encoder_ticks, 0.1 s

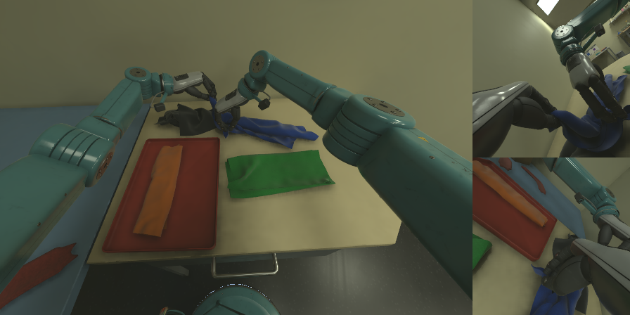R joints 94 -2 -78 32 105 -68 -58, 644 28 837, -1 -1 -100, 9 100 -1, 0, tips 16 41 123, 21 56 125, 5 55 125. L joints 81 11 -33 29 107 -64 -75, 731 83 895, 19 -59 -78, -37 70 -61, 0, tips 13 -43 125, 22 -49 125, 5 -51 127. Torso joints 192. Base. Head 0 52. Camera 195 0 1238, 62 0 -78, 0 -100 0
3121,2029,1163,2410,3247,1280,1384,0,16,41,123,21,56,125,5,55,125,2970,2178,1673,2382,3265,1325,1193,0,13,-43,125,22,-49,125,5,-51,127,192,0,0,2048,2048,2635

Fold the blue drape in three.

3127,2026,1168,2401,3246,1272,1381,0,17,55,118,20,46,121,4,50,123,2973,2176,1674,2373,3266,1322,1186,0,18,-73,112,19,-32,117,5,-37,120,193,0,0,2048,2048,2634
